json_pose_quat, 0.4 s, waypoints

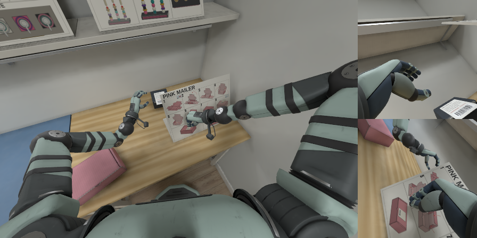R 444 -96 151, 11 15 -98, 57 80 18, 0, tips 12 34 104, 18 41 105, 3 41 105, -10 42 102. L 625 128 186, 78 -50 -38, -48 -8 -88, 42, tips 13 -12 105, 17 -67 106, 4 -67 105, -11 -68 102. Base. Head -6 55. Camera 127 -7 674, 57 -6 -82, -10 -99 0
{"right": {"position": [0.444, -0.096, 0.151], "rotation": [0.029, 0.302, 0.949, 0.087], "gripper": 0.000, "thumb": [0.012, 0.034, 0.104], "index": [0.018, 0.041, 0.105], "middle": [0.003, 0.041, 0.105], "ring": [-0.010, 0.042, 0.102]}, "left": {"position": [0.625, 0.128, 0.186], "rotation": [0.182, -0.513, 0.651, -0.528], "gripper": 0.042, "thumb": [0.013, -0.012, 0.105], "index": [0.017, -0.067, 0.106], "middle": [0.004, -0.067, 0.105], "ring": [-0.011, -0.068, 0.102]}, "base": [0.000, 0.000, 0.000], "head": [-0.103, 0.961]}

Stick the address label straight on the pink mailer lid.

{"right": {"thumb": [0.012, 0.037, 0.103], "index": [0.019, 0.041, 0.105], "middle": [0.003, 0.040, 0.105], "ring": [-0.010, 0.043, 0.102]}, "left": {"position": [0.646, 0.076, 0.091], "rotation": [0.177, -0.516, 0.654, -0.524], "ring": [-0.011, -0.067, 0.102]}}
